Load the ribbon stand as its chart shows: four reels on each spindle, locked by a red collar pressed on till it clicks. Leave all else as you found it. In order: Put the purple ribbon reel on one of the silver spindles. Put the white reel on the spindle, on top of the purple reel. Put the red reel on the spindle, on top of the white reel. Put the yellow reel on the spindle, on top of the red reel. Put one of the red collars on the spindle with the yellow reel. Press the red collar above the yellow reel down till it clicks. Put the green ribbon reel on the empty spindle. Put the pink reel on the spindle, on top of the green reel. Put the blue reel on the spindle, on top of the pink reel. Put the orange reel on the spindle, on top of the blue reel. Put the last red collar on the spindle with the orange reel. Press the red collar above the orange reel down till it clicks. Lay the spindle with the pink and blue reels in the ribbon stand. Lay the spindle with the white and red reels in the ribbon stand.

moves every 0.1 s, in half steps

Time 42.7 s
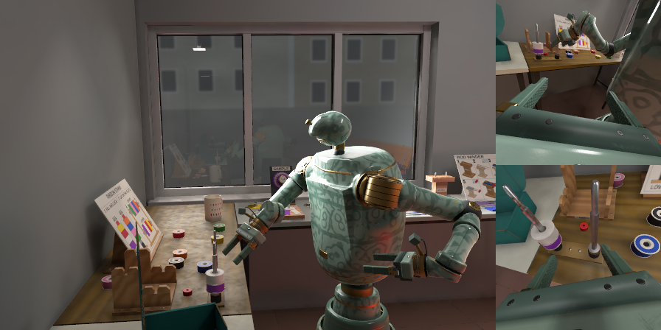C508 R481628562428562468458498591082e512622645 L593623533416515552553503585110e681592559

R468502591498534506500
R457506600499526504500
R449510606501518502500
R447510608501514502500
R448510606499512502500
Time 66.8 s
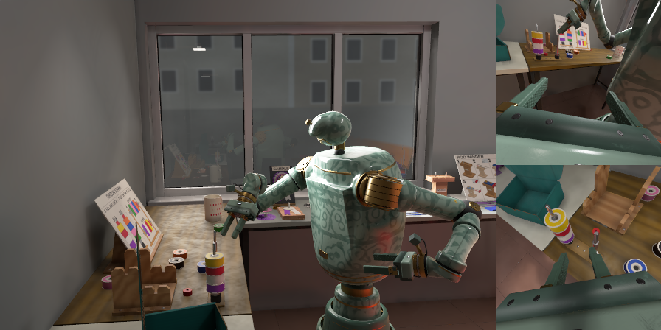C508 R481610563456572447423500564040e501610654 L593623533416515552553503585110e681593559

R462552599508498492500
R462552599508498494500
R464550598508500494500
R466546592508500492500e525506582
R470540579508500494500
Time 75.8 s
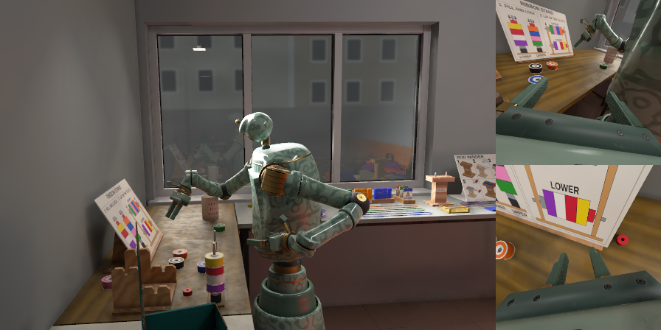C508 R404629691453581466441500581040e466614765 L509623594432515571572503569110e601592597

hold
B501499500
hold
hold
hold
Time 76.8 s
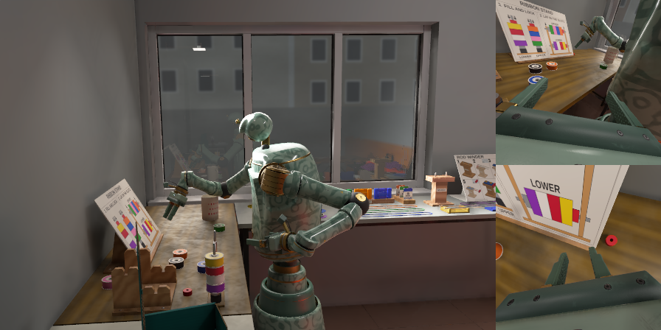C508 R398633700456583467440500580040e467612768 L509623595432515571573503569110e601592597

R449540579504498493500
R453542572505500495500
R463534556505500497500
R475524539503500497500
R488512521
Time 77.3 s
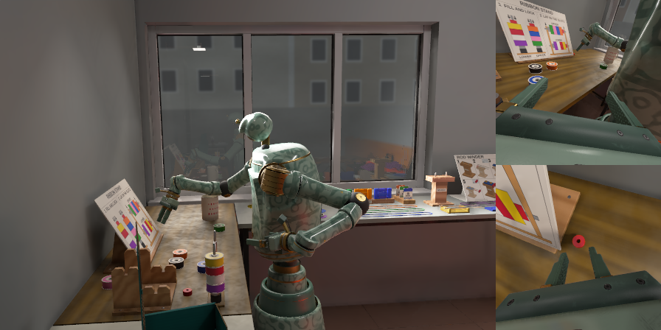C508 R387642716460587470440500580040e468611770 L509623595432515571573503569110e601592597

hold
R500500500
hold
hold
hold
hold
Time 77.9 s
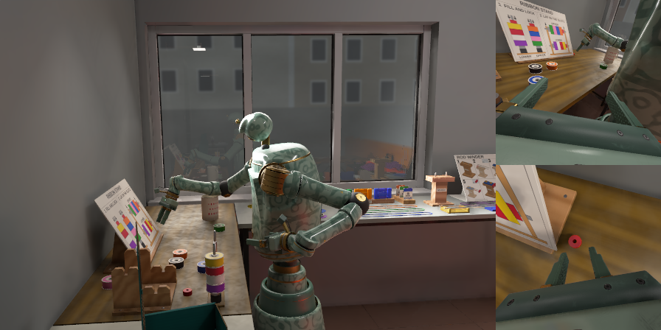C508 R386643717460587470440500580040e468611770 L509623595432515571573503569110e601592597

Re495474517
Re491452531
Re489444530
Re491448524
Re490448520
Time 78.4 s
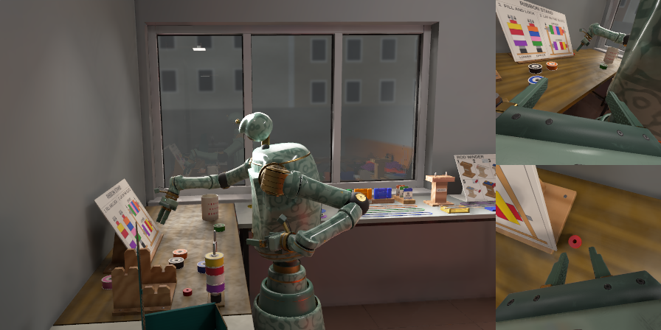C508 R386643717460587470440500580040e466600776 L509623595432515571573503569110e601592597

Re491450516
Re490450514
Re490452512
Re490456507
R501498502
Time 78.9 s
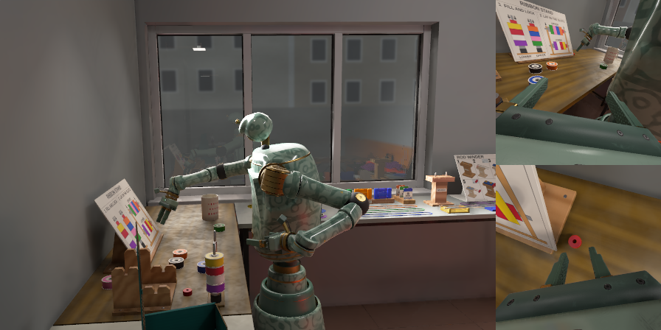C508 R386643717460587470440500580040e463588779 L509623595432515571573503569110e601593597

hold
hold
hold
R493516490
R485530481
R479536478
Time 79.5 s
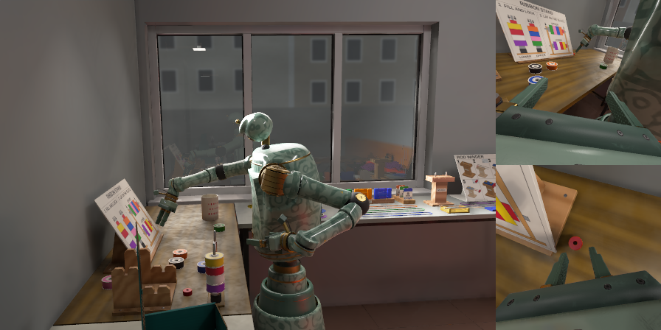C508 R385646715461587470440501580040e462589777 L509623595432515571573503569110e601592597

R479532478
R481526480
R482520484
R486510490
hold
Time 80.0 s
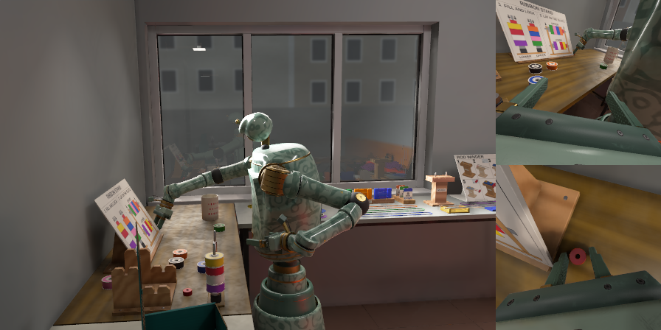C508 R379653711461587469440501580040e457593771 L509623595432515571573503569110e601592597

hold
R502498501502500501484
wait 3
R500500500500500500494
hold
hold
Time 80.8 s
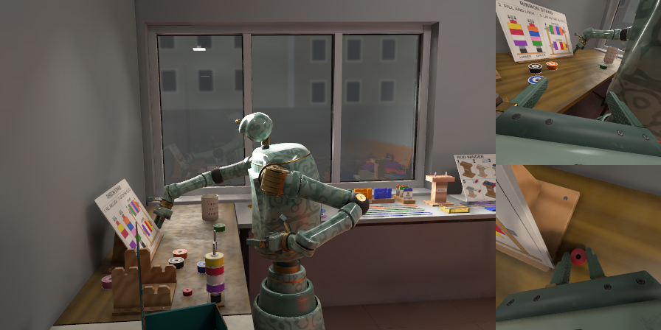C508 R379652711460587470440500580029e457592771 L509623595432515571573503569110e601592597

R515482513e511482520
R531460521
R537436517
R531422500498498499500
R518412474500496500500
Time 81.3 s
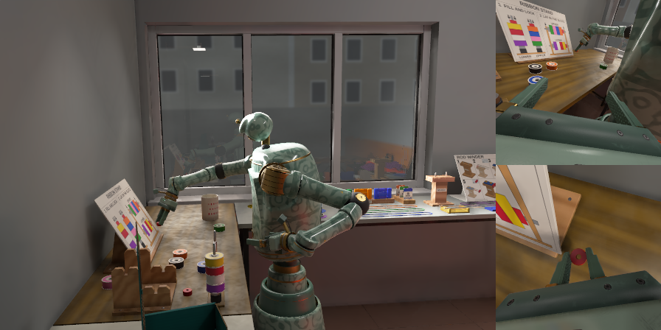C508 R386640713460586470440500580029e461586778 L509623595432515571573503569110e601593597

R509412453500494500500
R506414435501494498500
R506422427501494498500
R505424423500492500500
R506426425500492500500
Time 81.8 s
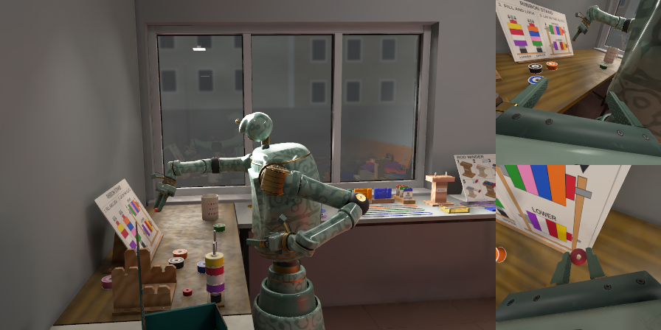C508 R388619697462587468435500576029e454577770 L509623595432515571573503569110e601593597

R505430429500494500500
R506436435500494500500
R504450449
R502464463500496500500e485472473
R502480480
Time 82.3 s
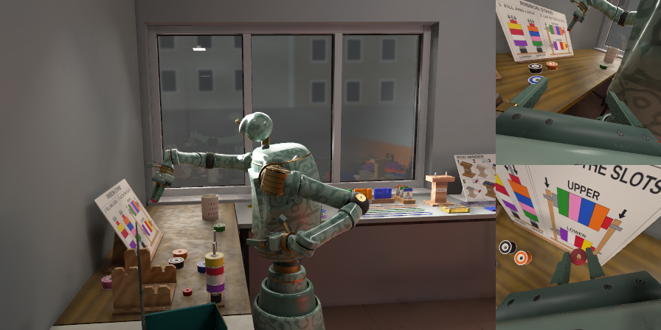C508 R389604682464587466432500573029e447569760 L509623595432515571573503569110e601593597

hold
hold
hold
B500501500
B498504500
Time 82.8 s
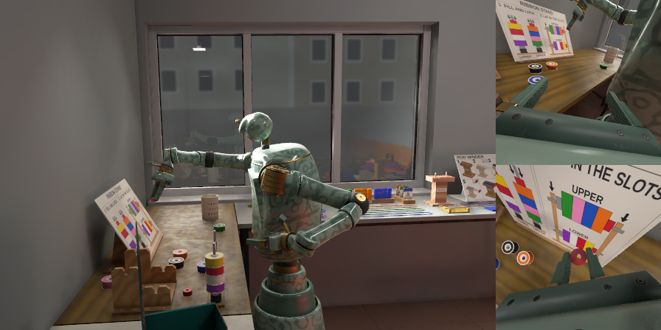C508 R389603681464587466431500573029e446568759 L509623594432515571573503569110e601592597

B495507500
B492512500
B490516500
B488520500
B486523500
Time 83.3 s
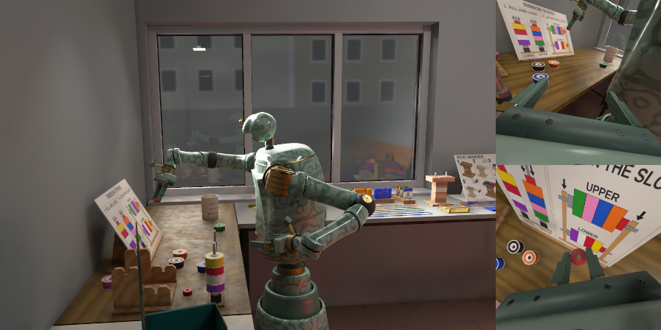C508 R394603674464587466431500573029e451568753 L514623588432515571573503569110e606592591

B484527500
B482530500
B480533500
B478536500
B476538500
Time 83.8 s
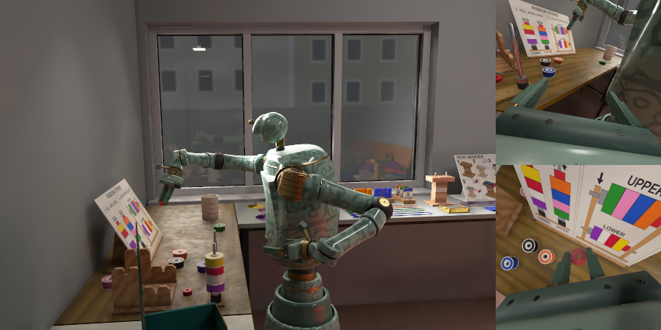C508 R403604661464587466431500573029e462568737 L523623574432515571573503569110e617592575

B475540500
B475542500
B474544500
B473544500
B473544500
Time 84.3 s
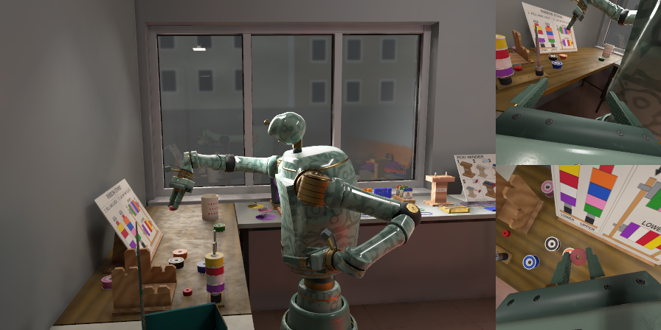C508 R420604637464587466431500573029e478568716 L540623551432515571573503569110e632592554

B473544500
B473544500
B473544500
B474543500
B475541500
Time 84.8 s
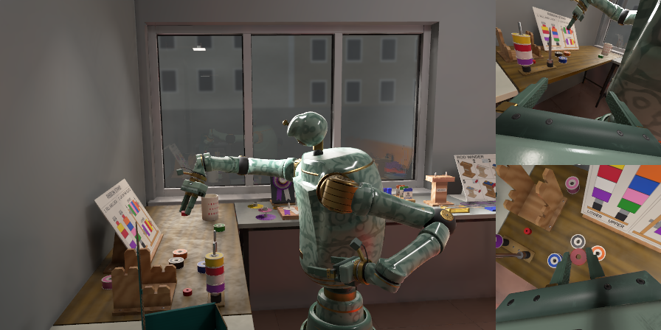C508 R437603615464587466431500573029e494568694 L557623529432515571573503569110e648592532

B476539500
B477538500
B479535500
B481532500
B482529500
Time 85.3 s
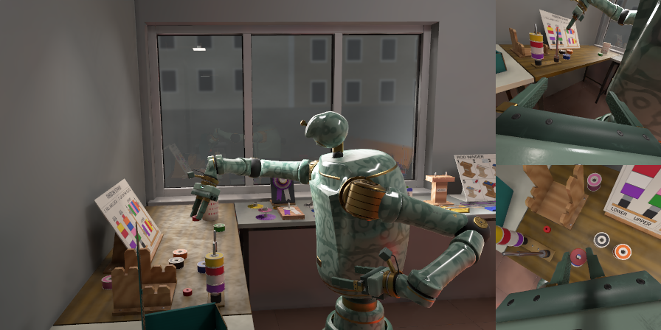C508 R449603598464587466431500573029e507568676 L569623512432515571573503569110e662592514

B484525500
B487522500
B489518500
B491514500
B494510500
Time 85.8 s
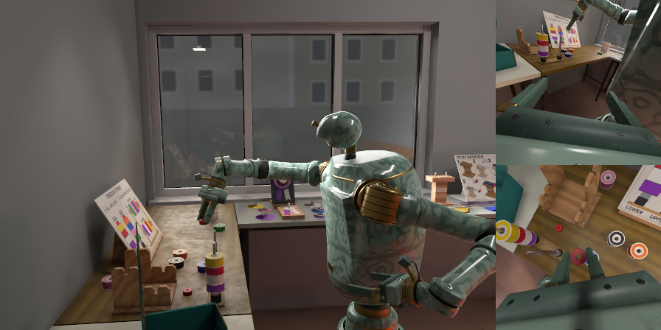C508 R457603586464587466431500573029e515568665 L577623500432515571573503569110e669592503

B497506500
hold
hold
hold
hold
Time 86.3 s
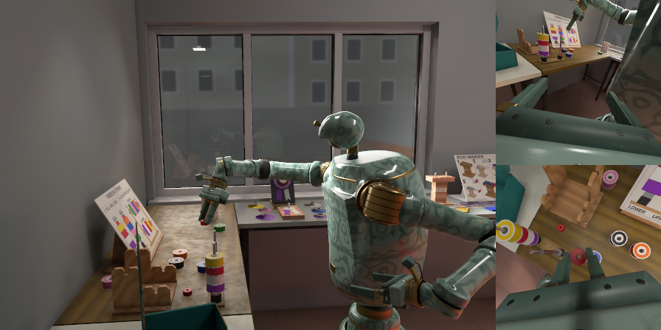C508 R458603585464587466431500573029e516568664 L578623499432515571573503569110e670592502

hold
R503482474500498500500
R505468443500494500500
R510472413502492501500
R511484395499492502500
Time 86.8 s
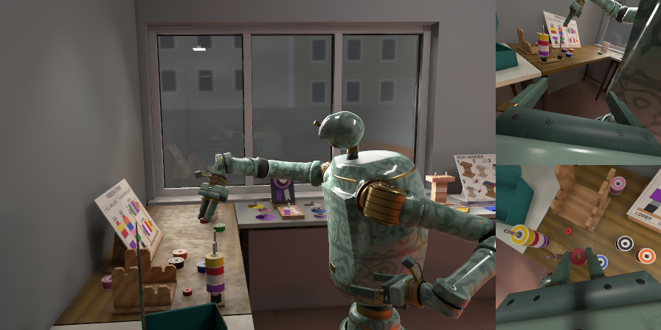C508 R459599575466587465429500570029e512565656 L578623499432515571573503569110e670592502

R512496389499490502500
R510500397499490502500
R509502417500492500500
R506502441
R504502470499498502500
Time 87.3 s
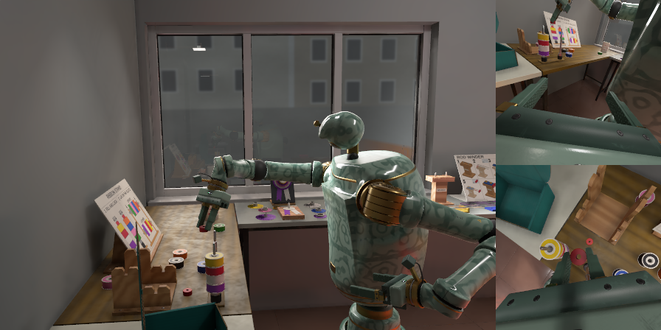C508 R461599552468587463424500565029e508564636 L578623499432515571573503569110e670592502

hold
hold
hold
hold
R509500484500500500490
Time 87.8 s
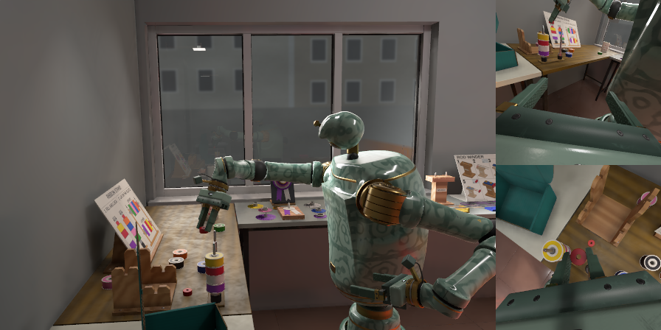C508 R462599550467587463424499565029e508565635 L578623499432515571573503569110e670592502

R518502466
R526502451e500490465
R529504448e499488458
R528504452
R524504459
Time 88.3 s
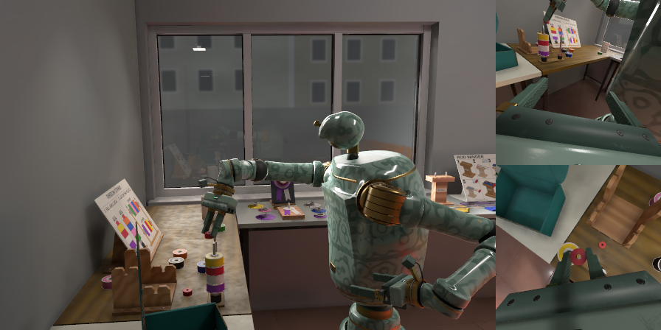C508 R468600538468587463424499565028e508563626 L578623499432515571573503569110e670593502

R517502467
R513500477
R508500486
R507502491
R503506497
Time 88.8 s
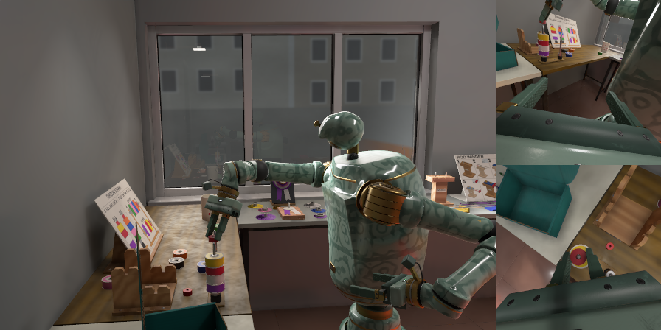C508 R471601532467587463424499565028e508563621 L578623499432515571573503569110e670592502

R500510500
R500510500
R500510500
R502510501
R502510501
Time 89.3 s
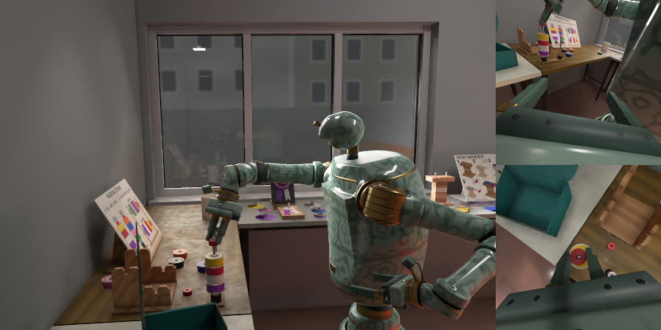C508 R471604532468587463424499565028e508564621 L578623499432515571573503569110e670592502

hold
hold
hold
R499514502
R499528502
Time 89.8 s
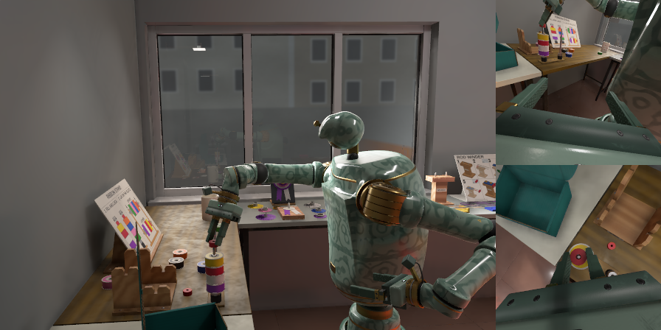C508 R471605532467587463424499565028e508565622 L578623499432515571573503569110e670592502

R500534500
R500532500
R502526501
R502522501
hold
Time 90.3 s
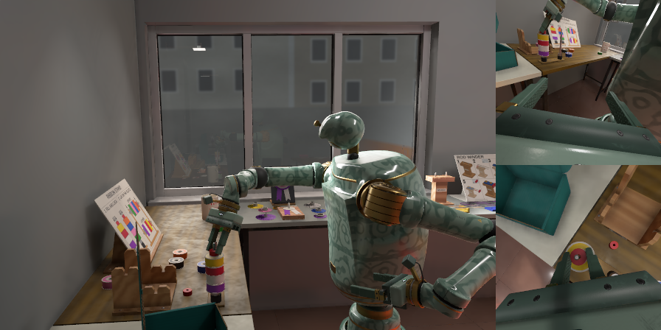C508 R471612532467586462424499565028e508570622 L579623499432515571573503569110e670592502

hold
hold
R500524500
R498532499
R498540499
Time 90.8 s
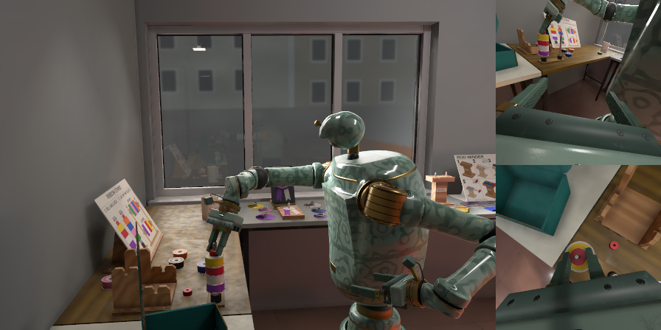C508 R471612532466586462424499565028e508570623 L579623499432515571573503569110e670593502

R498546499
R498542499
hold
hold
R498540499
R498530499
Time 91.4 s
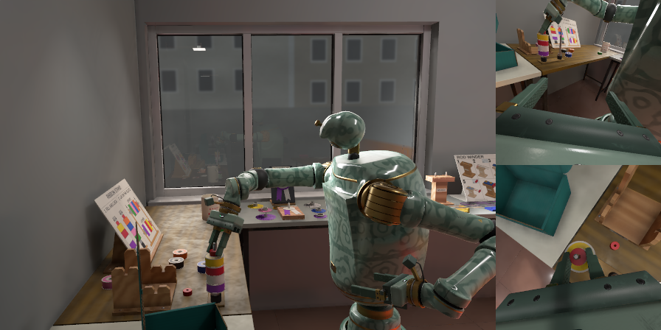C508 R471613532466585461424499565028e508571623 L579623499432515571573503569110e670593502

R498516499
R498502499
R498490499
R498484499
R500482500
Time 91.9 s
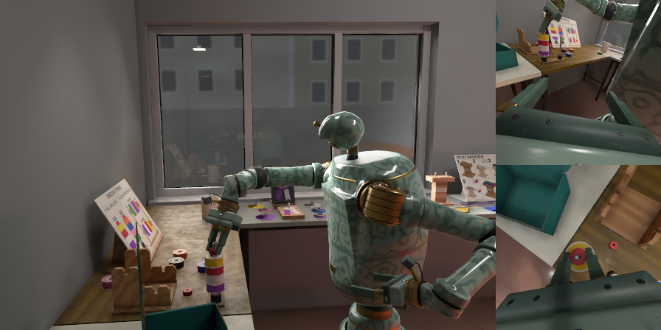C508 R471612532468587463424499565028e508570622 L578623499432515571573503569110e670592502

hold
hold
hold
R502500501
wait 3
R500504500
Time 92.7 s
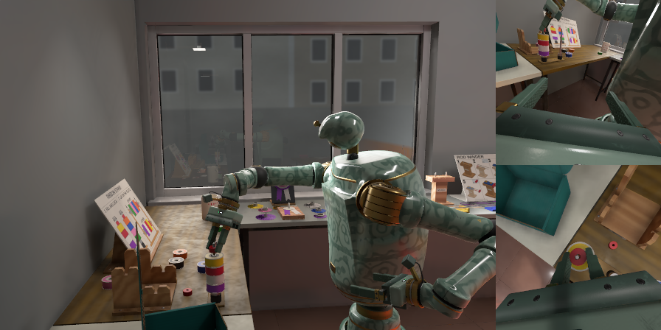C508 R471610532468587463424499565028e508569622 L578623499432515571573503569110e670592502

R500510500
R500512500
R500508500
hold
R502500501500500500514
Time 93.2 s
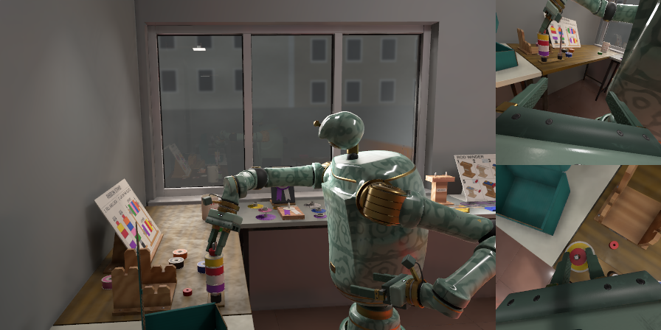C508 R471613532468587463424499565028e508570622 L578623499432515571573503569110e670592502

hold
R500500500
hold
hold
R500492500
R500486500
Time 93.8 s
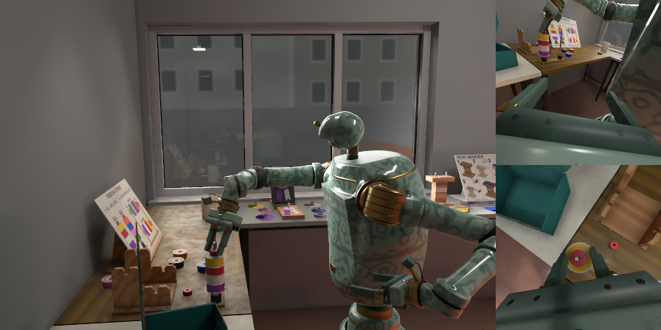C508 R471612532468587463424499565042e508570622 L578623499432515571573503569110e670592502

R499478498
R495474495
R497482495
hold
hold
R500500500500500500471
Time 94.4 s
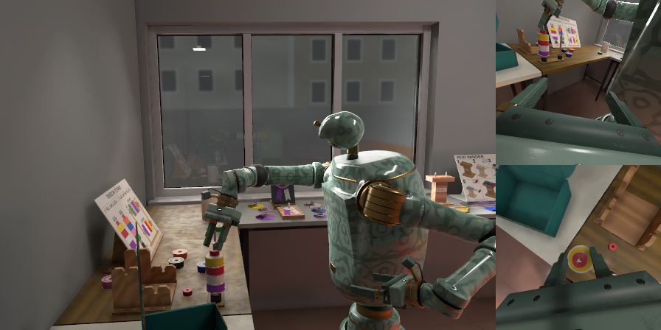C508 R470608531468587463424499565042e508567621 L578623499432515571573503569110e670592502

hold
hold
hold
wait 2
R500506500
R500512500
